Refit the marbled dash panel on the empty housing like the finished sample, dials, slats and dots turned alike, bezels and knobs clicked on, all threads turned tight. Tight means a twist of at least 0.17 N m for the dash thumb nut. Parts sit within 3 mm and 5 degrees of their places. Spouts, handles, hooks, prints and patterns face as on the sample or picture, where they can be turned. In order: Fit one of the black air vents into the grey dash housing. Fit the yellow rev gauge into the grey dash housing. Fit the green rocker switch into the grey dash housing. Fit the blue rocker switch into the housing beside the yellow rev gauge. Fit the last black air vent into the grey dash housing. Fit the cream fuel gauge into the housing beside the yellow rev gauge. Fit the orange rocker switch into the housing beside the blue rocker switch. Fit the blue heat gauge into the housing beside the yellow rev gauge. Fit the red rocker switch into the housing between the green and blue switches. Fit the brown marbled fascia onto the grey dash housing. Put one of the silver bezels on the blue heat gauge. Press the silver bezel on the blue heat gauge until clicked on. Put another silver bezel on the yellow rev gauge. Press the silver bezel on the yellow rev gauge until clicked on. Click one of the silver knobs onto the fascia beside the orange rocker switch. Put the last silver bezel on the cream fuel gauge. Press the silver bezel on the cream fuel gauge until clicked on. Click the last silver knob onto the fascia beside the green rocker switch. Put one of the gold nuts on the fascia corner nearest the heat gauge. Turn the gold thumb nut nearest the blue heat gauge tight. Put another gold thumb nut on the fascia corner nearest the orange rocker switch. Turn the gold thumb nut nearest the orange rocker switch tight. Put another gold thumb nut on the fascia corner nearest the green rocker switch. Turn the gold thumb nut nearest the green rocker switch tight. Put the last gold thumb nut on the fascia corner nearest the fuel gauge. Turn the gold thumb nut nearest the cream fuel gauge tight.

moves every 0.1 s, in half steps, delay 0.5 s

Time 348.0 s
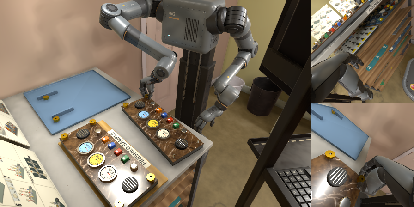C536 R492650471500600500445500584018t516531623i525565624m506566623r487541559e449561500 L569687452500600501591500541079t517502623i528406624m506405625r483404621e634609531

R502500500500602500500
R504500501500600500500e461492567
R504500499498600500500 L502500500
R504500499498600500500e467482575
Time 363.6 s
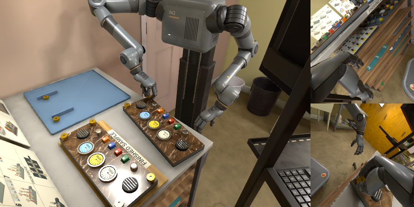C536 R494651471501600500584500445019t517529623i525564624m506564624r486543556e426558544 L569687453500600500591500541079t517502623i528406624m506405625r483404621e634609531

Rt500495500i501506500m500505500r500499503
Rt500494500r500499505
Rm500503500r500499505
Rt500499500r500499506
R500498500r500499505
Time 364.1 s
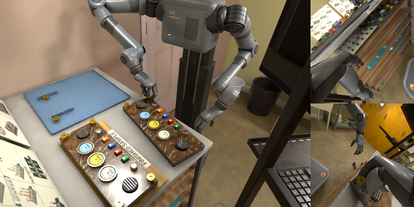C536 R494651471500600500584500445024t517526623i525566624m506567624r486543556e426558544 L569687453500600500591500541079t517502623i528406624m506405625r483404621e634609531

R500492500r500499504
R500486500500496500500
R500482498500486500500r500500501
R500484498500472500500
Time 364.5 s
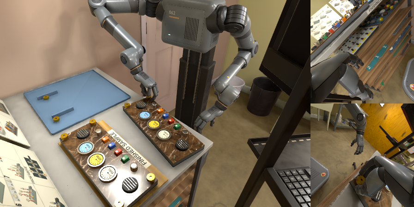C536 R494651471500600500584500445034t517521623i526571624m506571624r487541561e426558544 L569687452500600501591500541079t517502623i528406624m506405625r483404621e634609531

R500492498502454500500e507496467
R500498500502440500500e504526472
R500498500500426500500
R500500502500412500500
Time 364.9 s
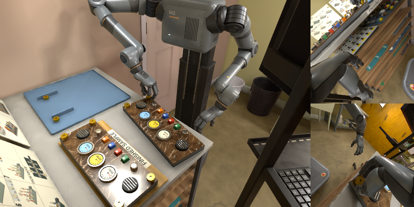C536 R494649471500600500585500447034t517521623i526572624m506572624r487540566e426557544 L569687453500600500591500541079t517502623i528406624m506405625r483404621e634609531

R500502500500402500500
R500500498502398500500e530524423
R500500498502396502500
R500500500500398502500e542508421 L500500500
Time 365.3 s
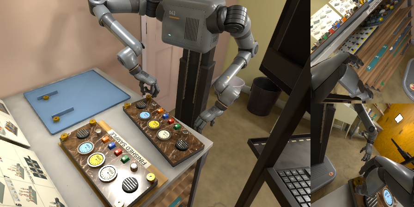C536 R494647471500600500598500481034t517521623i526572624m506572624r487540566e427556539 L569687452500600500591500541080t517502623i528406624m506405625r483404621e634609531

R498500500500398502500
R498502500500396502500e546498432
R498502500500396502500e547480437
R498500500499398504500
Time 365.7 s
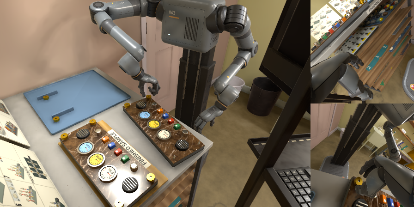C536 R494647471501600500586500551034t517521623i526572624m506572624r487540566e432563526 L569687453500600501591500541079t517502623i528406624m506405625r483404621e634609531

R500500498499398504500e538480457
R500502500500398502500
R500500500500398502500
R500500500498398502500e518478482
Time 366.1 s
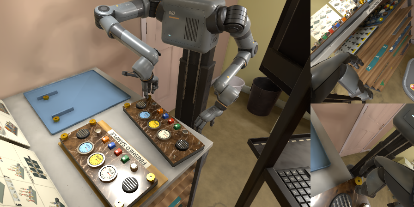C536 R494647471501600500526500596034t517521623i526572624m506572624r487540566e441564510 L569687453500600500591500541079t517502623i528406624m506405625r483404621e634609531

R500500500498406502500
R502500500500426500500
R502500500500448500500
R500500500500474500500
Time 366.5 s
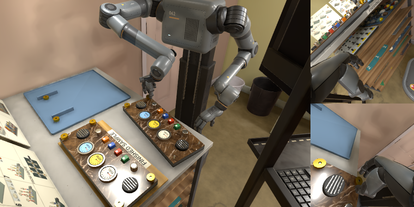C536 R494647470501600500453500588034t517521623i526572624m506572624r487540566e449560501 L569687452500600501591500541079t517502623i528406624m506405625r483404621e634609531

R500500500500492500500
R500500500
hold
hold
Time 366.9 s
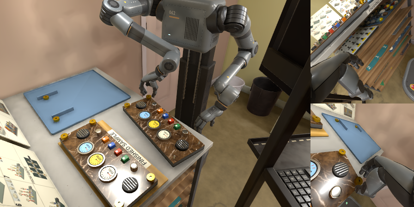C536 R494647470500600501410500543034t517521623i526572624m506572624r487540566e451556499 L569687453500600500591500541079t517502623i528406624m506405625r483404621e634609531

hold
R500514500t500501500m500499500
R502526498t500507500i499494500m500493500
R502520498t500508500i499492500
Rt500508499i500497500m500497499r500500499
R500502500t501517495i499493498m500493497r500500497
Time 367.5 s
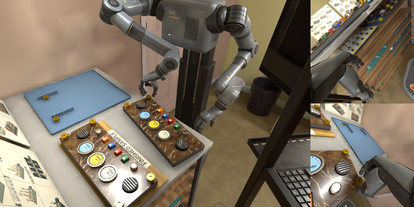C536 R494647470500600500407500536034t517521623i526572624m506572624r487540566e451555499 L569687453500600501591500541079t517502623i528406624m506405625r483404621e634609531

Rt503527490i499487496m500488495
R500500500500506500500t503527489i499486495m500487494r500500497
R498500500500518500500t503527489i499484495m500486494r500500497
R498500500500538500500t504527489m500486495
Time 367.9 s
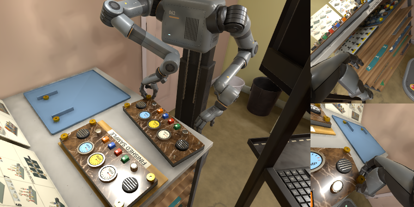C536 R494650470500600501407500537024t517526623i525567625m506567625r487540566e452557498 L569687452500600501591500541079t517502623i528406624m506405625r483404621e634609531

R498500500500558500500t503521493i499488497m500489497r500500497
R498500500500582500500
R498500502500600500500t503520493m500490496r500501497e484524515
R500500502500608498500t504524491i499487496m500488495
